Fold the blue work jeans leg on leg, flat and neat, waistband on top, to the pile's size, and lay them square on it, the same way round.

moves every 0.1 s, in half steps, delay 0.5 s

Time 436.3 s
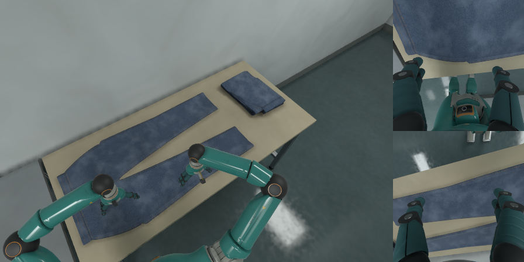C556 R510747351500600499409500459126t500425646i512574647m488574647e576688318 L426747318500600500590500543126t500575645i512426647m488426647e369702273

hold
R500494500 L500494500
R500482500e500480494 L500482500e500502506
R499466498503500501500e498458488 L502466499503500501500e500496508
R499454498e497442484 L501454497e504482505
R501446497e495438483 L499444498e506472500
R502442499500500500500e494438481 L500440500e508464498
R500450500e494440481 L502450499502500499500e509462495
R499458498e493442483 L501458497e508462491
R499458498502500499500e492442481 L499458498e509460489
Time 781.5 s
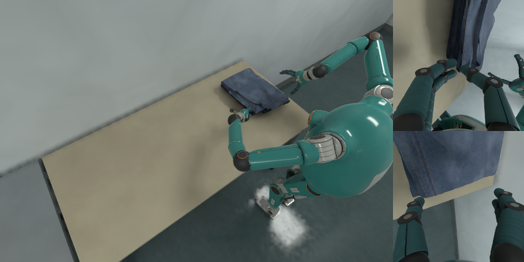C556 R656751515466582547451442565126t500425645i512574646m488574647e741674514 L593776471553554566532416543008t500513645i512489646m488488646e561724361

R493478513492500496500 L491458513487480506500t500529500i500471500m500471500
R493478513492500496500 L490458514487480506500t500526500i500475500m500476500
R491478513494500494500 L491460513487480506500t500516500
R490476516494500494500e492484494 L491462511487480506500i500490499m500489499
R490478516492500494500 L491464511487480506500t500505499
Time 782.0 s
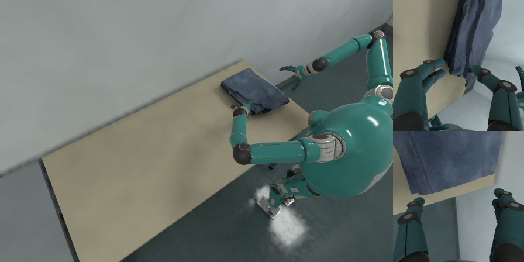C556 R655744518470586542449449569126t500425645i512574646m488574647e742670512 L590766474537564567528424558077t500548646i512454647m488454647e559706364

R492480515492500496500 L493466513489480504500t500503500i500497500
R490478516494500495500 L496468514487480500500
R491478518494500494500 L498470513487480498500
R489480518492500494500 L498470515485478498500t500499500
R488480516492500496500 L501470516485480500500
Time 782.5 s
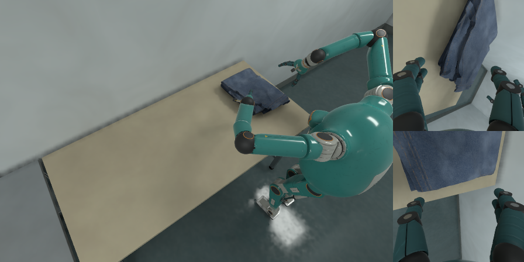C556 R653738521474590535447456572126t500425645i512574646m488574647e740667511 L587755477519574565520433571126t500573646i512427647m488427646e559694369

R490482516494500495500 L503470518487480500500
R490482516494500495500 L504470520487480498500
R490484516494500495500 L504470520485480498500
R492486515494500495500 L505472522485480498500e514472546
R491488513494500495500 L507472523487480500500
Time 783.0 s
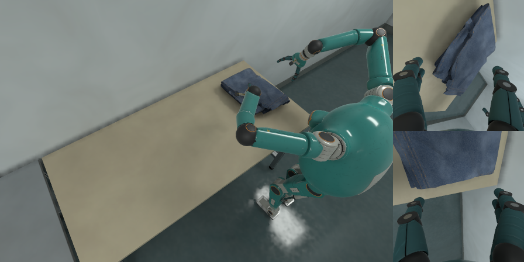C556 R650733525478593529445464575126t500425645i512574646m488574647e737666511 L586747480509581558507441581126t500575646i512426647m488425646e560689376

R493490511 L510472524487480500500
R495492510497500499500 L512472524487480498500
R496492508497500497500 L512472524487480498500
R496494508 L512474524487480500500
R495496506 L512476524487482500500
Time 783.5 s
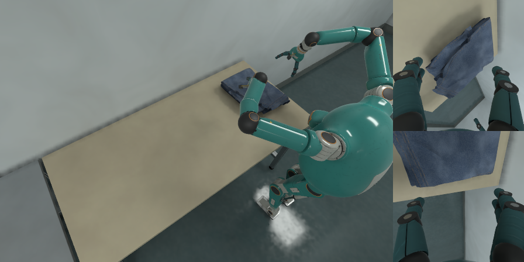C556 R648728529483596523443471577126t500425645i512574646m488574647e733666511 L587739486499588547488453587126t500575646i512426647m488425646e564682388

L511478522489484499500
L510480520489484499500
L508484519491486499500
L510484518492488500500
L509488514494490500500
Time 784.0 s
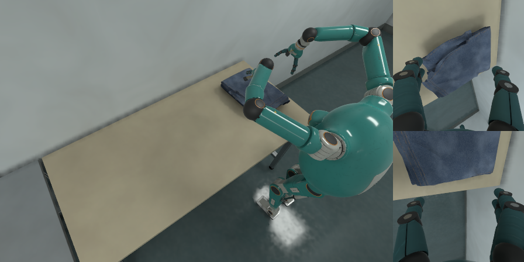C556 R647727531485596521443474578126t500425645i512574646m488574647e731666511 L590732491493593536473463589126t500575646i512426647m488425646e570677401

L505488511496492499500
L503492510496494499500
L504494507496494501500
hold
L501498502500500500500
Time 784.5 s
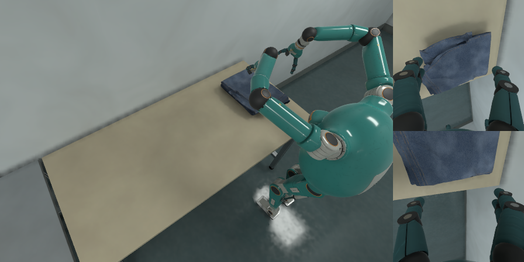C556 R646727531485596521443474578126t500425645i512574646m488574647e731666511 L592727496489596527461471587126t500575646i512426647m488425646e576674410

hold
hold
R501502497t500505500i500495500m500496500 L504502499t500496500i500505500m500505500
R504504492t500513500i500488500m500488500 L510504497t500488500i500512500m500513500
R507506487500498500500i500488500 L515506493503500501500
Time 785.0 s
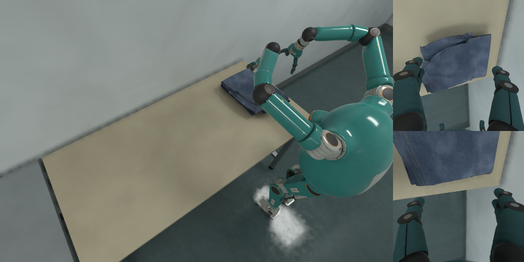C556 R646727531484596521443474578126t500425645i512574646m488574647e731666511 L593725498488597523457474586126t500575646i512426647m488425646e579674413

R508508485501498502500t500510500i500489500m500489500 L519506492505502503500t500490499i500510499m500511499
R509512482t500507500i500489500m500489500e514494498 L523508493t500493499i500510499m500512500
R511514480503500501500t500506500i500489500m500489500 L525510492504502501500t500494500i500511500m500512500
R510516478503498503500t500505500i500489500m500489500 L529514491505502503500t500494500i500505500m500506500
R513520475503498503500t500506500i500489500m500489500 L532516488505502503500t500494500i500505500m500505500
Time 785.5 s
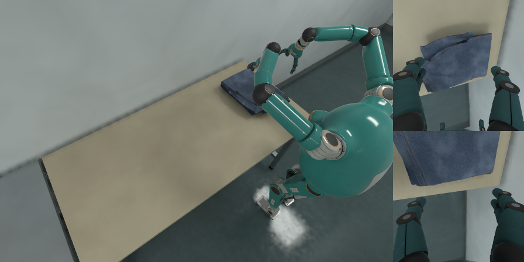C556 R647727530484596521443474578116t500433646i512566647m488566647e732666511 L595726498488596524457474586116t500567646i512434647m488434647e578674413

R514522472t500507500i500488500m500489500 L538518488507502502500t500493500i500504500
R514524471503500501500t500508500i500495500m500490500 L540522486507502502500t500497501i500507500m500508500
R514528471505498503500t500509500i500495500m500496500 L540524486508502504500t500501500i500502500m500501500
R514528471505498503500t500509500i500497500m500496500 L538524486508504504500t500499500i500501500m500501500
R514528471503498503500t500504500i500499500m500500499 L538524486509504501500t500488499i500509500m500507500e503498501
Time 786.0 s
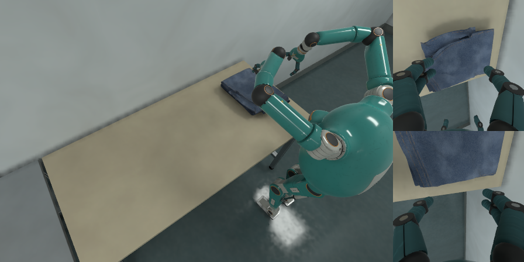C556 R650731525482596523442471576089t500444646i512550647m488551647e736666511 L601729495486595528459469586091t500556646i512447647m488449646e577674411

R513530473503498503500t500504500i500493499m500492499 L536526487507502502500t500497500i500499500m500498500
R511530476503498503500i500499500m500499500 L536526487508502504500
R511532476503500503500t500508499i500494499m500494500 L535528485508502504500t500504500
R511532476506500505500t500503499i500502500m500502500 L531528486508504504500
R511534476508498506500t500501500m500502500e501502502 L531530486507504502500
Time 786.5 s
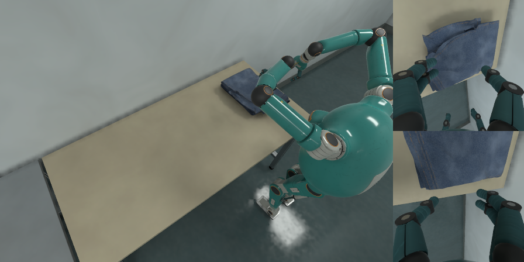C556 R654739516479594527442466574067t500456646i512540647m488540647e739667511 L613736491484592536462460584080t500550646i512453647m488454646e577674411

R510534478508498506500e497506503 L533530486509504501500
R510534478509498508500 L533532484511504503500
R510536478509498508500 L531534484512504505500
R510540478508498506500 L533536484510504505500
R509540481508498506500 L533536484509504503500
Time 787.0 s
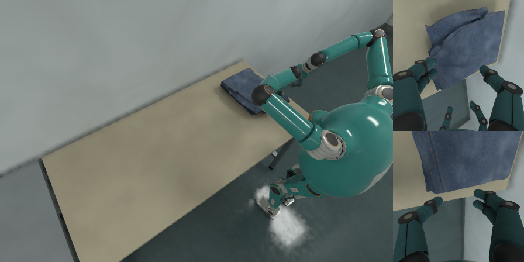C556 R656747511476592531443461572058t500461645i512537646m488536646e740669512 L621742488482589543466454582081t500550646i512451647m488451646e578676414

R509540482509498508500 L526538483509502503500e511522522
R507540483509498508500 L525540486511504503500e511526522
R506540486509498508500 L522540489512504505500
R505540490509500510500e482536510 L514540491512504505500
R504540492511500509500 L509540495509502503500
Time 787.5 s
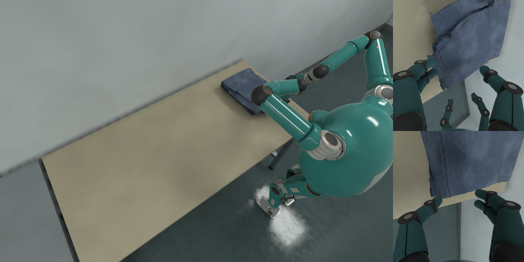C556 R659757505469587538444451567062t500460646i512539646m488539646e737675514 L630752484480583552471445578082t500550646i512451647m488451646e580681418

R502538493511500509500 L505540496509500503500
R502534493509500508500 L506538498509500503500
R503532495508500506500 L504534499509500503500e507530508
R503528497508500506500 L502530499509500501500e506526506
R501524497506500506500 L501526497507500502500
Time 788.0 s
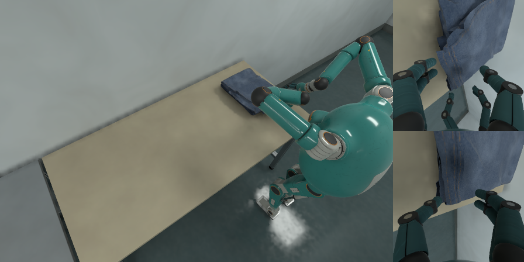C556 R660767502462581545448441561062t500460646i512539646m488539646e733685517 L635762481479576561475436572082t500550646i512451647m488451646e582691424

R502522499506500505500 L501524497505500503500
R500514500506500505500 L500516500
R500510500503500503500 L500512500503500501500
R502506499
L500502500
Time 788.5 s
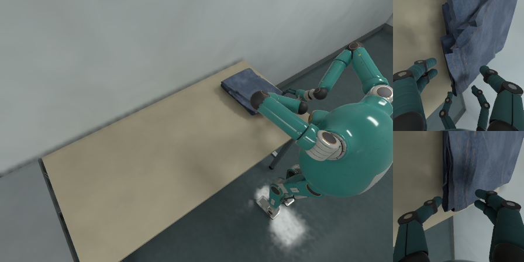C556 R660777500456573552452432556062t500460646i512539646m488539646e729695518 L636772481477570567477429566082t500550646i512451647m488451646e584700426

hold
hold
R498500501 L499502503502500499500
R497500503503500501500 L498502507
R494500506503500503500 L497500509503500501500
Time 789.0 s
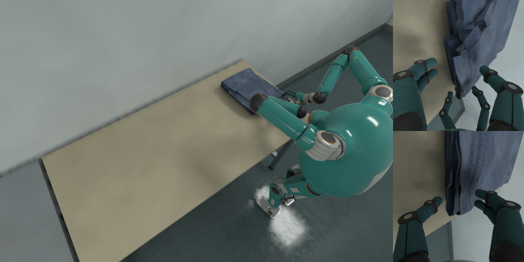C556 R660779500454571554454429554062t500460646i512539646m488539646e729699519 L636775481476568569478427565082t500550646i512451647m488451646e584703427

R494502508503500503500 L497500511505500503500
R493500511506498505500 L496502514505500503500
R495500510 L496502514504498501500
R495500510505500503500e496498499 L497500516504498501500
R492500509506500505500 L497500516504500501500
R492500509504498505500 L496502514505500503500
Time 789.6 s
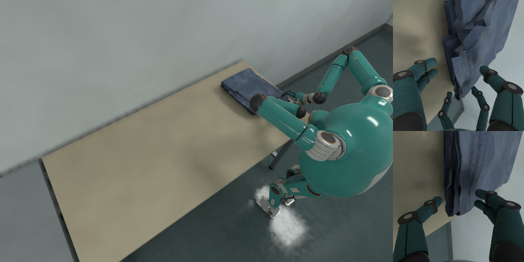C556 R659779501453569555455428553062t500460646i512539646m488539646e729700519 L635775483476566571479425563082t500550646i512451647m488451646e584703427

R494502508503498503500 L495504512505498503500
R496500508503500503500 L497502511
R497500503503500501500 L498500507
L499500503502500499500
R498500501
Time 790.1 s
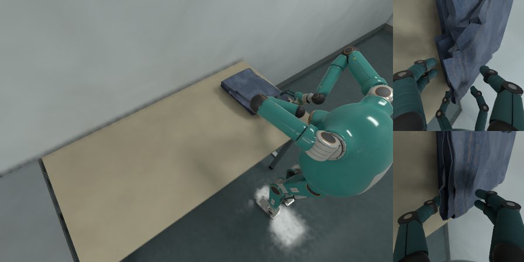C556 R658779504450565557457424549062t500460646i512539646m488539646e729700519 L634775487474563573479422560082t500550646i512451647m488451646e585705427

L500500500
hold
hold
hold
R499494498501500502500t500505500i500495500m500495500 L502496499503500501500t500494500i500505500m500505500e504494505
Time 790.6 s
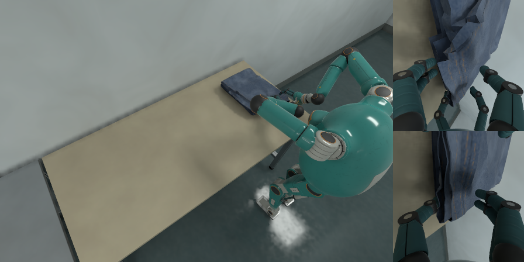C556 R657779505449563558458423547062t500460646i512539646m488539646e729701519 L633776489474562574479421558082t500550646i512451647m488451646e585706427

R501490497503500503500 L503492497508500504500e506496506
R502490499506500505500t500505500m500495500 L503492497509500503500i500505500m500505500e509496508
R500494500506500505500t500505500i500495500m500495500 L501496497509500503500i500505500m500505500e512486513
R499498503503500503500t500505500i500495500m500495500 L501500502508500504500i500505500m500505500e526466523
R499498503503500503500t500505500i500495500m500495500 L497502505507500502500t500504500i500505500m500505500e539448532
R499498504503500503500t500505500i500495500m500495500 L495502506507500502500i500505500m500505500e546444532
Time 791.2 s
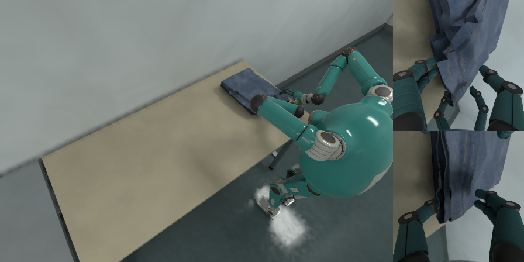C556 R657778505448562559459422546056t500463646i512536646m488536647e729701519 L634775489473559576480419556075t500546646i512454647m488454646e586705428

R499502503503500501500t500506500i500495500m500495500 L495504506505500503500i500505500m500505500e544454528
R497498503503500503500t500506500i500495500m500495500 L492502509505498503500i500505500m500505500e541462523
R499500503t500506500i500495500m500495500 L489504512505498503500i500505500m500505500e534472517
Rt500506500i500495500m500495500 L488504514i500505501m500505500e524482511
Rt500506499i500496500m500495500 L487504512i500504501m500505500e517488507
